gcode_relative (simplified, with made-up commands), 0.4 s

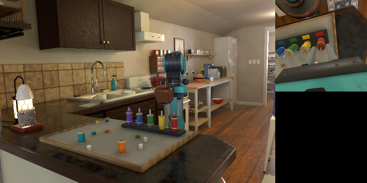R 360 376 115, 0 0 -100, -39 92 0, 36. Camera 1010 1173 337, -50 -86 -12, -86 51 -4

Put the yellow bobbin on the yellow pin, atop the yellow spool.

G91 G1 X29.8 Y-61.4 Z38.1 A0.2 B-0.1 C7.0 S35.5
